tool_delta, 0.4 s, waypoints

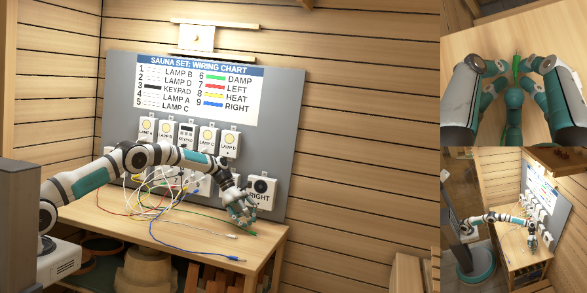R 170 568 1627, 55 74 -38, -82 57 -7, 25, tips 0 -24 147, 24 -8 147, 10 13 147, 13 -17 93, -16 -5 147. Base. Camera 609, 2 17 98, 99 -11 0

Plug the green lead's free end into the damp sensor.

R496506524500500501501t500500500i500500500m500500499r500500500l500499500
